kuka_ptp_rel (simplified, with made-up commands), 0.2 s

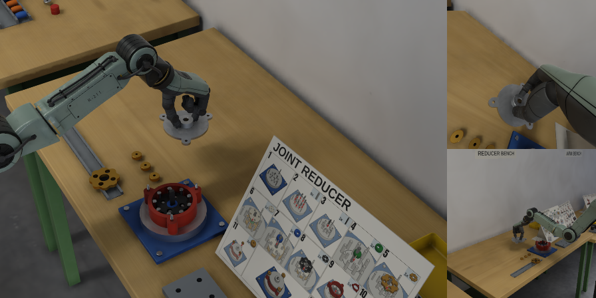R joints -42 28 82 -1 -74 2, 573 466 956, -1 -1 -100, 76 65 -2, 16, tips 20 32 149, 20 81 150, 9 54 75, -13 52 68. Torso joints 730. Base. Camera 845 -795 1975, -11 75 -66, 99 14 0

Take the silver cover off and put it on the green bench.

PTP_REL {A1 -1.01, A2 0.21, A3 -6.44, A4 -0.71, A5 6.19, A6 1.20}
GRIP(1.7)
